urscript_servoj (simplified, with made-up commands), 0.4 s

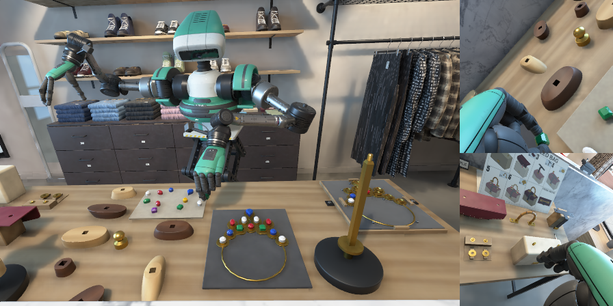R joints 94 83 -52 114 -105 98 -135, 449 -391 311, 0 0 -100, 94 -34 0, 96, tips 15 -12 123, 21 106 124, 4 106 125, -13 107 122, -28 104 102. L joints 64 54 -58 107 46 -73 47, 564 207 71, 1 -1 -100, -100 2 -1, 2, tips 15 -36 124, 15 -63 125, 7 -45 64, -10 -42 57, -22 -41 52. Torso joints 246. Base. Camera 1066 451 421, -88 -29 -38, -30 95 -3
right: servoj([1.6389, 1.4445, -0.9090, 1.9981, -1.8240, 1.7037, -2.3483])
right: rq_move(0)
right: set_thumb([0.015, -0.012, 0.123])
right: set_index([0.021, 0.106, 0.124])
right: set_middle([0.004, 0.106, 0.125])
right: set_ring([-0.013, 0.107, 0.122])
right: set_little([-0.028, 0.104, 0.102])
left: servoj([1.1083, 0.9404, -1.0069, 1.8723, 0.8097, -1.2687, 0.8224])
left: rq_move(248)
left: set_thumb([0.015, -0.036, 0.124])
left: set_index([0.015, -0.063, 0.125])
left: set_middle([0.007, -0.045, 0.064])
left: set_ring([-0.010, -0.042, 0.057])
left: set_little([-0.022, -0.041, 0.052])
set_torso([0.246])
set_base([0.000, 0.000, 0.0000])

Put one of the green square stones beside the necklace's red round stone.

right: servoj([1.6362, 1.4460, -0.9109, 1.9997, -1.8252, 1.7006, -2.3474])
left: servoj([1.0174, 1.2546, -0.9631, 1.9978, 0.9243, -1.1363, 0.8191])
left: rq_move(255)
left: set_thumb([0.016, -0.044, 0.122])
left: set_index([0.016, -0.056, 0.124])
left: set_ring([-0.011, -0.042, 0.057])
left: set_little([-0.021, -0.041, 0.052])
set_torso([0.247])
set_base([0.000, 0.000, -0.0003])
